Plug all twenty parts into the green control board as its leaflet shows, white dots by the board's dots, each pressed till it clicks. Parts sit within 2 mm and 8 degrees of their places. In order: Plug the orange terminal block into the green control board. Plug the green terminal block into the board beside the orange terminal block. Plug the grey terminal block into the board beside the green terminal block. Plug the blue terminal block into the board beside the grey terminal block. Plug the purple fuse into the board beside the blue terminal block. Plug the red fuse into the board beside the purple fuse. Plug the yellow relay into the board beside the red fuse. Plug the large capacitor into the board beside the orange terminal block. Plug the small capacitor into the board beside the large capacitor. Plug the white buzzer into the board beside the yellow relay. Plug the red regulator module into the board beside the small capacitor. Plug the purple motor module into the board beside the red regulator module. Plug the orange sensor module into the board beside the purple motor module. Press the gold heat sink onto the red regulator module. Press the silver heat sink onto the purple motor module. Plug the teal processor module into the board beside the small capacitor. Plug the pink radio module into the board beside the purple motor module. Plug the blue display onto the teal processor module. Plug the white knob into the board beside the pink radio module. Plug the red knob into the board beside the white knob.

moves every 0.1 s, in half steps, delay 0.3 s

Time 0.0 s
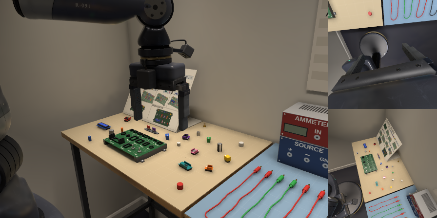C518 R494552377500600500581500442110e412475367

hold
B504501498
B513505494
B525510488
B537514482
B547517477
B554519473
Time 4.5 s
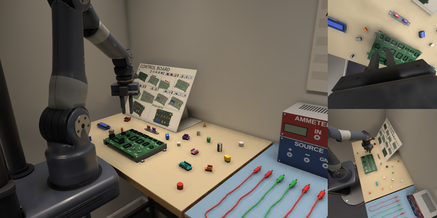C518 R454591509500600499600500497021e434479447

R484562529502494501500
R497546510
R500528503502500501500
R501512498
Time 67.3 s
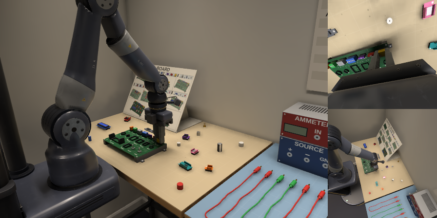C518 R491609474500600500568500426018e453481442

R501494498
R500474500
R508456496500498500500
R547456490500492500500
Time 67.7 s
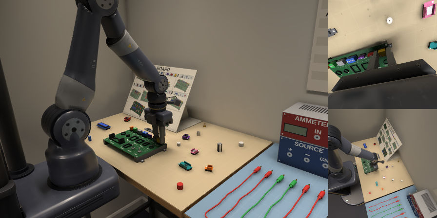C518 R491609474500600500568500427024e453481442

R592468482500488500500
R616484479500482500500
R623494477500478500500
R624500475500476500500
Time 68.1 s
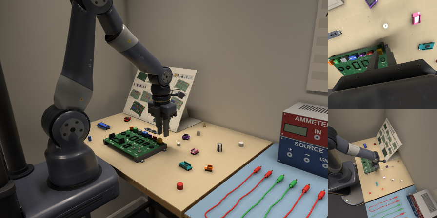C518 R500601472500600500571500430024e453480439

R624502475498476499500
R617502477500476497500
R607506480501478498500
R586516483501486498500
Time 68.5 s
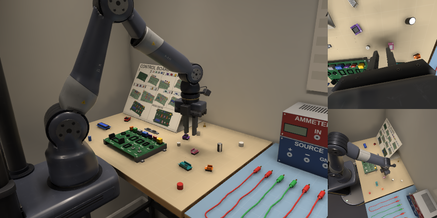C518 R527600467499600500582501443024e468487439

R561524488498492499500
R532524493
R510520498
R500512500
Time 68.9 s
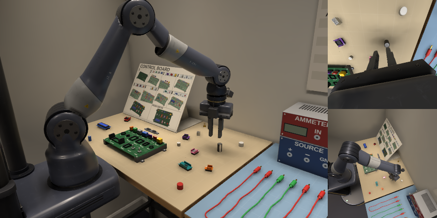C518 R546604463499600500588501453024e481496440

hold
hold
hold
hold
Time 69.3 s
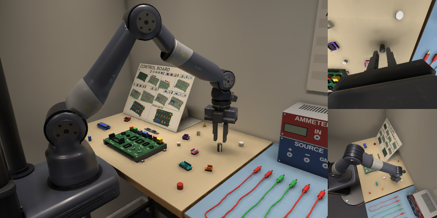C518 R548607463500600500589500454024e483498440

hold
hold
R497498497
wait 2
R497500500500500500505
R498506499
R498516499
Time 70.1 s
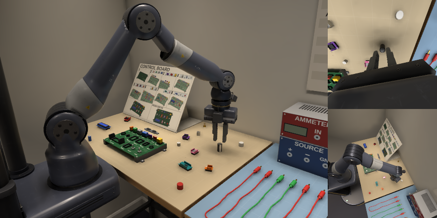C518 R547607463500600500589500454024e483498440

R500526497
R498532499
R498526499
R498516499
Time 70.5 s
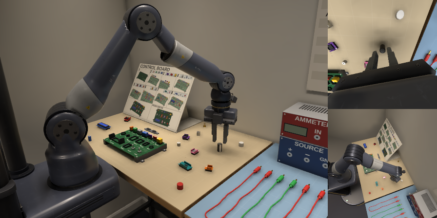C518 R547609463500600500589500454029e484499441

hold
hold
hold
hold
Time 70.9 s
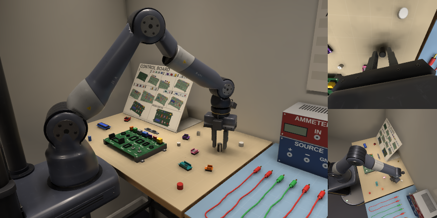C518 R547614463500600500589500454029e486501441

hold
R500498500501500498471
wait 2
R498500499
hold
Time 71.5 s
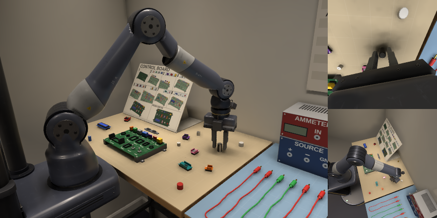C518 R547614463500600500589500454020e486501441

hold
R498492499
R497478500
R486454504500502500500
R466430510500508500500
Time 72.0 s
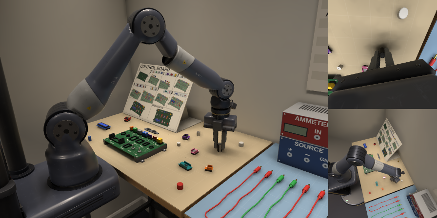C518 R547614463500600500589500454016e486500441

R437432523500516500500
R407458535499524502500
R389482544500530503500
R382492546502532501500
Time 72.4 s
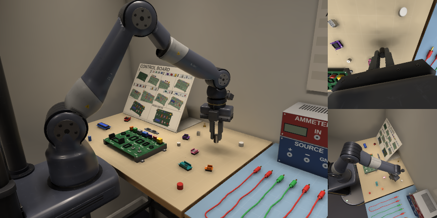C518 R540602466501600500586499448016e476493440

R382498546502532501500
R384500544500530500500
R382500546500532500500
R385500543502532501500
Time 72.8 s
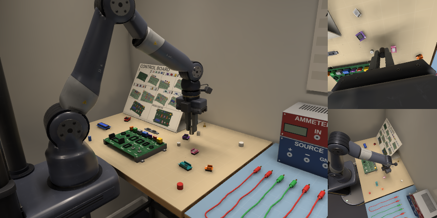C518 R519599474501600500574500432016e465486441

R384500544502532501500
R384500544500532503500
R385498545500532503500
R387498547502530501500
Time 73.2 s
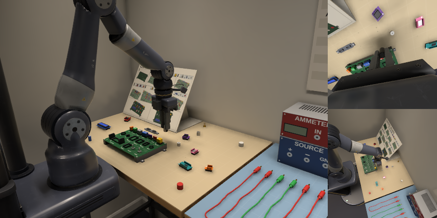C518 R491599485501600500553499415016e448480443

R388502545502528501500
R393504542502526501500
R410512534502520501500
R432524527500510503500
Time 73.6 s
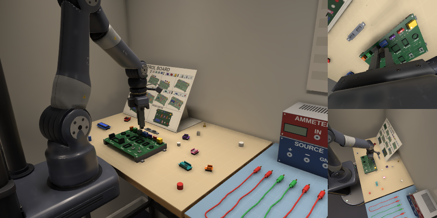C518 R466599495501600500533499405016e438478444

R460530517500504503500
R482526509
R496518502
hold
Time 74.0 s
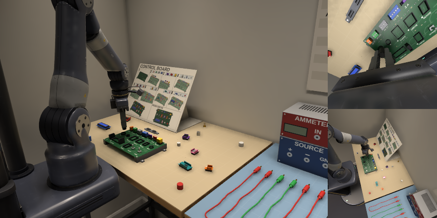C518 R451604501500600500523500403016e435479449

hold
hold
hold
R501500498
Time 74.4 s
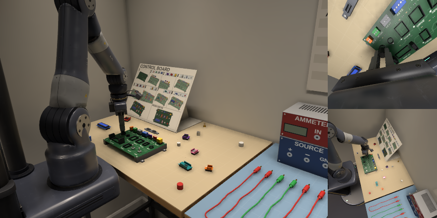C518 R450606501500600500523500403016e435480451

hold
R503500497
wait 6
R502502501
R503504500500502500500
R501504498
R501504498
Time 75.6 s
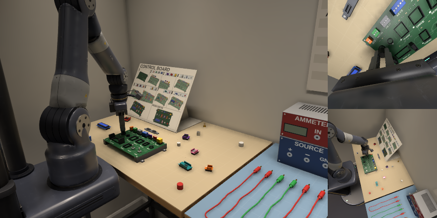C518 R451606501500600500523500403016e435480452

R501506498
R501506498
hold
hold
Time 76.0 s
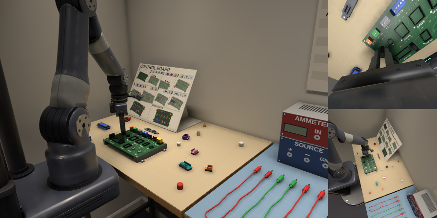C518 R451608501500600500522500403016e436481453

hold
R501508498
R501514498
R501520498
R501524498
R501526498
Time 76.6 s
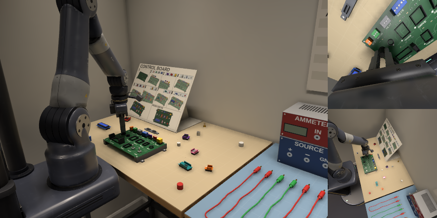C518 R451608501500600500522500403016e436481453

R501524498
R501514498
R501504498
R501502498
hold
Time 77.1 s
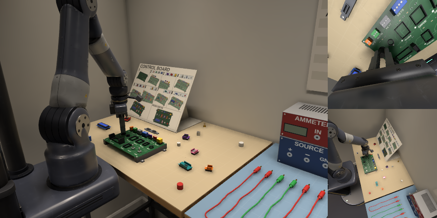C518 R451608501500600500522500402016e436481453

hold
hold
hold
R501500498
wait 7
R501500498500500500511
hold
hold
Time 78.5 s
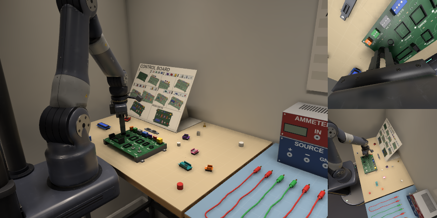C518 R451608501500600500522500402016e436481453

hold
R500492497
R500462497
R490438500500506500500
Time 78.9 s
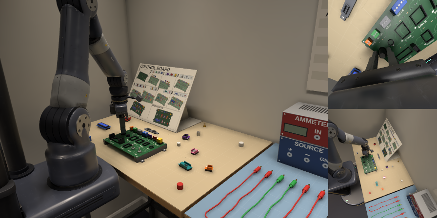C518 R451609501500600500522500402027e436481453

R453444497500530500500
R413468496500558500500
R394486493500576500500
R391498494500584500500
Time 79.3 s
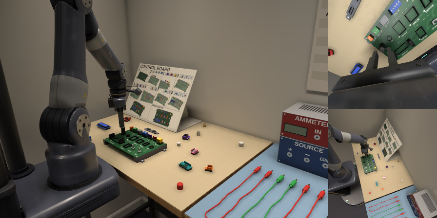C518 R447599501500600500513500401027e432478445

R397512493499584502500
R409526495500578503500
R436540496502560501500
R461548497500542500500
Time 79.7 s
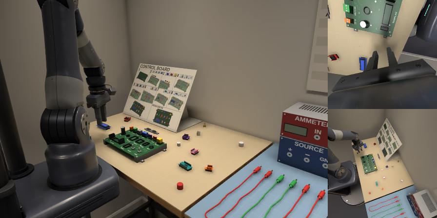C518 R424598500501600500456500410027e425477442

R484540497499520502500
R496528499500506503500
hold
R501504498
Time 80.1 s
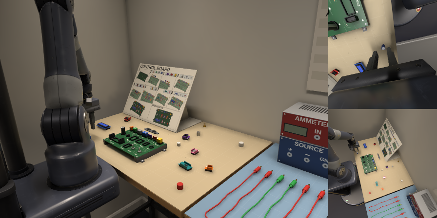C518 R414607500501600499429500429027e421479450

hold
hold
R501498498
hold
hold
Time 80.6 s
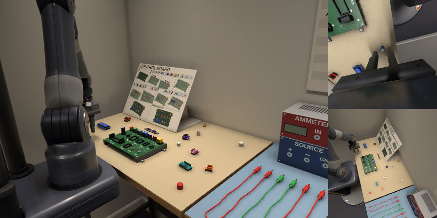C518 R414608500500600500429500430027e421480452

R501502498
R501512498
R501524496
R501528496
R501524498
R501512498
hold
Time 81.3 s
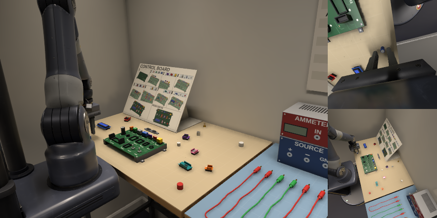C518 R414612499500600500429500430027e420482456

hold
hold
hold
R501500498500500500473
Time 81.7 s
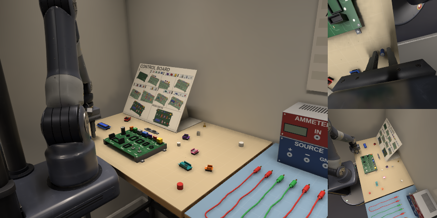C518 R414614499500600500429500429027e420482457

hold
hold
hold
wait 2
R501490498
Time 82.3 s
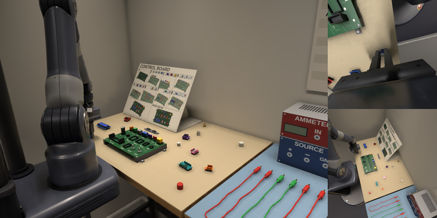C518 R414615499500600500429500429012e420482457

R501476498
R504460498500482500500
R510446498500454500500
R515444497500432500500
R521450497500420500500
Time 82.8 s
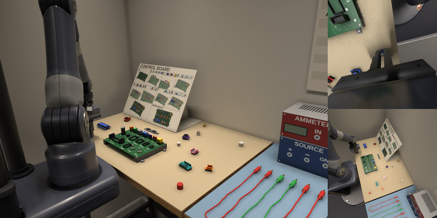C518 R414611499500600500430500428011e421480453

R529462496500418500500
R538472495500416500500
R543482494500416500500
R546490494500416500500
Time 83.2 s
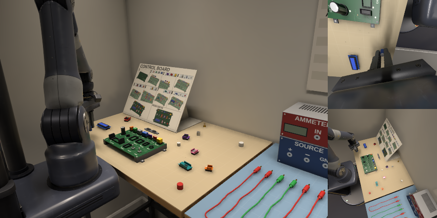C518 R418600499500600500475500403011e423477443

R548496493500416500500
R549498494501414498500
R549500494501414498500
R549500494500416500500
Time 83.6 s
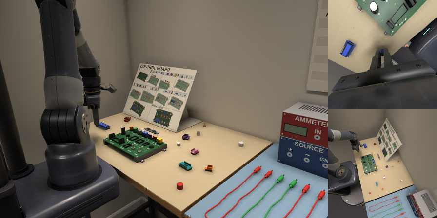C518 R427597498500600500536500407011e426476440

R549500494500414500500
R548500495501414498500
R548500493501414498500
R548500493498414499500
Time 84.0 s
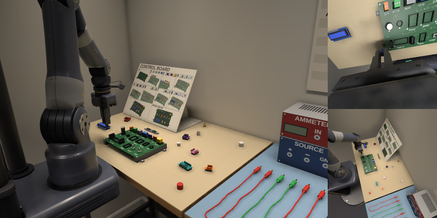C518 R438597497499600500584501446011e429476439

R549504494498416499500
R548512495500416500500
R543524494500426500500
R534538494501446498500
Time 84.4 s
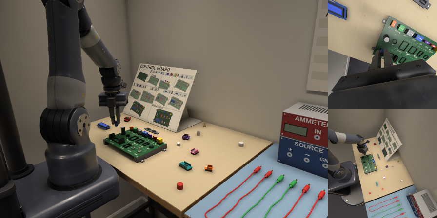C518 R448597496500600500600500506011e432477441

R521540497501466498500
R508530499
R501516498
R500506497
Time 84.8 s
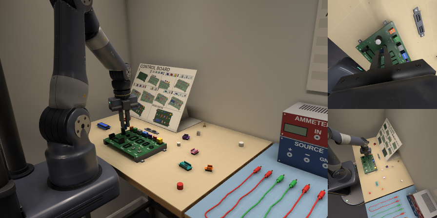C518 R456603495500600500586500552011e436479447

hold
hold
hold
hold
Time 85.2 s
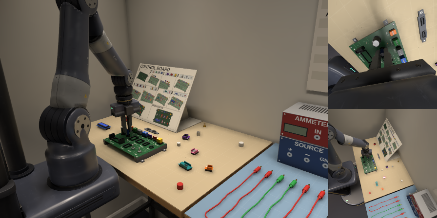C518 R457607495500600500584500555011e437480449

hold
R500502500
R500506500500498500500
R500506500
R500506497
R500506497
R501506498
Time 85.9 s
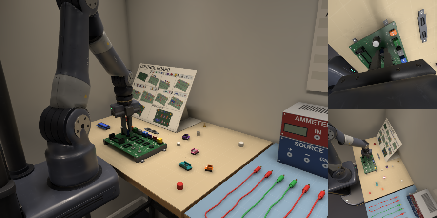C518 R456608495500600500583500555011e438480450

hold
hold
hold
R500508500
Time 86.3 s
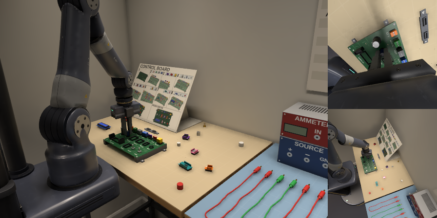C518 R456609495500600500583500555011e438480450

R500514500
R500520500
R501526498
R500526500
R501522498
R501510498
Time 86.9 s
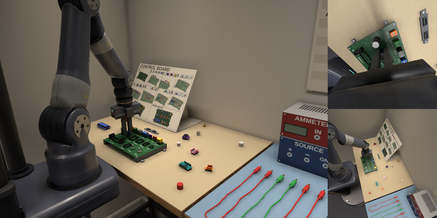C518 R456609495500600500583500555012e438480451

R500500497
R500498497
hold
hold
